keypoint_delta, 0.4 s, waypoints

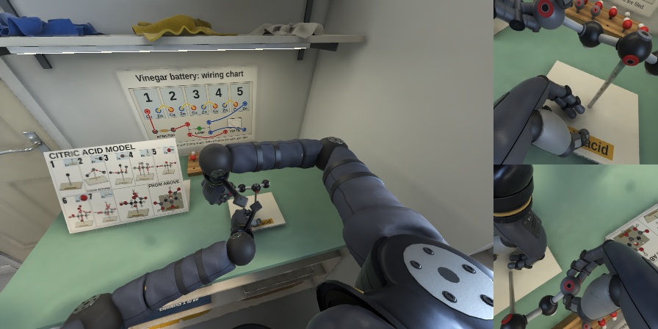R -59 425 374, 38 67 64, -71 65 -26, 23, tips 14 29 124, 24 66 126, 5 67 125, -10 43 56, -22 42 51. L 30 545 352, 58 66 47, 72 -16 -67, 22, tips 15 -29 124, 24 -65 125, 7 -67 126, -10 -40 66, -21 -39 60. Base. Head -30 39. Camera 582, 0 63 78, 100 0 0

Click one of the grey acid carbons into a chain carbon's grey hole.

R498502502493507496514489504t504531488i497483495m500483493r500500501l500499501 L499516504502503491492507498t500500500i500500500m495488504r500500499l500500500 B500500499
